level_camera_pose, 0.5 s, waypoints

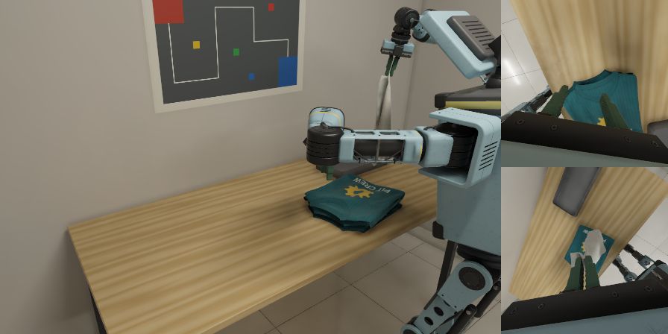R 555 217 1483, -12 98 16, 97 15 -20, 6. L 274 540 1225, 0 100 0, -11 0 99, 60. Base. Camera 779, -1 39 92, 100 2 0
R639554621488598516597515480006 L569635556500600500489500599060 B500500500

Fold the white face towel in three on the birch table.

R639554621488598516597515480007
